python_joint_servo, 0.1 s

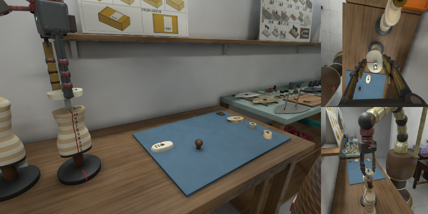R joints -36 34 18 60 1 70 122, 617 431 258, -3 0 -100, 100 7 -3, 53. Torso joints 180. Camera 148 473 355, 76 -55 -34, -58 -81 1
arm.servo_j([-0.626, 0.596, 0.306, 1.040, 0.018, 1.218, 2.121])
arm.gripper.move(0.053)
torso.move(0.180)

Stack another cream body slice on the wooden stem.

arm.servo_j([-0.626, 0.611, 0.325, 1.049, 0.018, 1.177, 2.120])
arm.gripper.move(0.052)
